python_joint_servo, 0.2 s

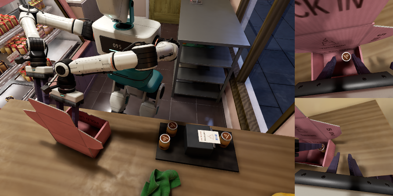R joints 128 61 -120 122 -93 58 65, 500 -213 146, 50 21 -84, 1 -97 -24, 32. L joints 115 2 -110 81 -84 72 78, 543 -39 122, 38 1 -92, 1 -100 0, 64. Torso joints 285. Base. Camera 812 452 767, -63 -27 -73, -40 91 1
right.servo_j([2.239, 1.063, -2.090, 2.129, -1.617, 1.009, 1.136])
right.gripper.move(0.032)
left.servo_j([2.013, 0.039, -1.911, 1.418, -1.466, 1.250, 1.362])
left.gripper.move(0.064)
torso.move(0.285)
base.move(0.000, 0.000, 0.000)

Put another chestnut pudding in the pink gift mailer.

right.servo_j([2.238, 1.062, -2.091, 2.130, -1.620, 1.008, 1.139])
left.servo_j([2.068, 0.184, -1.900, 1.561, -1.447, 1.256, 1.315])
torso.move(0.286)
